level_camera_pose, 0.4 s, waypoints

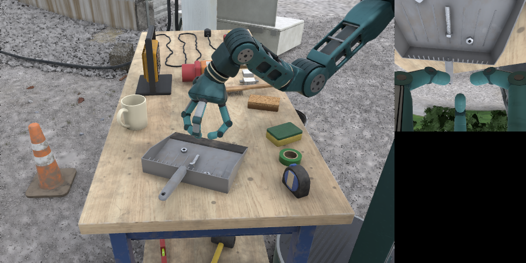R 2 474 699, -19 88 -43, 70 -19 -69, 36, tips 0 -26 137, 22 13 136, -23 13 136. Camera 598, -1 55 84, 100 1 0
R500619425481588457570481431036t500500500i500500500m500500500

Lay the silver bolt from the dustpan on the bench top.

R499619435496599490589499454036m501500500
